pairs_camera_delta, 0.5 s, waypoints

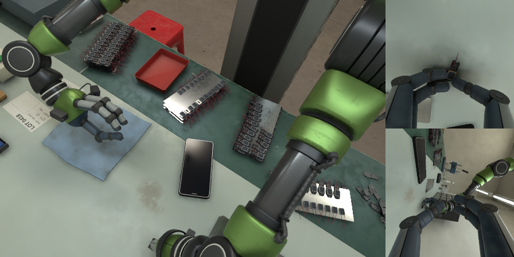R -162 1 567, 89 42 -17, 22 -74 -64, 17, tips 0 -18 145, 12 16 146, -12 16 147. L -31 279 557, -8 54 84, -88 -43 19, 4, tips 0 11 129, 12 -13 132, -12 -6 129. Camera 621, 9 -54 -84

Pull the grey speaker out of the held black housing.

R: position x=+0 y=+0 z=+0 rotation rx=+0.0 ry=+0.0 rz=+0.0 grip=+1 thumb thumb_x=+0 thumb_y=+0 thumb_z=+0 index index_x=+0 index_y=+0 index_z=+0 middle middle_x=+0 middle_y=+0 middle_z=+0 | L: position x=+2 y=-9 z=-13 grip=-4 thumb thumb_x=+0 thumb_y=-3 thumb_z=-2 index index_x=+0 index_y=+5 index_z=-2 middle middle_x=+0 middle_y=+0 middle_z=+0
